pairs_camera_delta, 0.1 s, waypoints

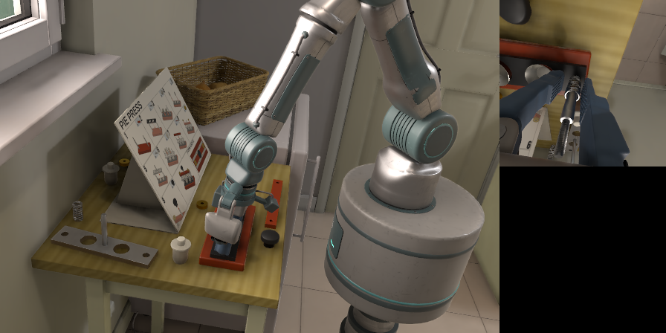R -56 172 1048, -24 84 49, -28 43 -86, 32. Base. Camera 710, 11 -87 -47

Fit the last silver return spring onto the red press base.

position x=+8 y=-61 z=-33 rotation rx=+0.0 ry=+0.0 rz=+0.1 | base forward=+0 left=+0 turn_left=+0.0
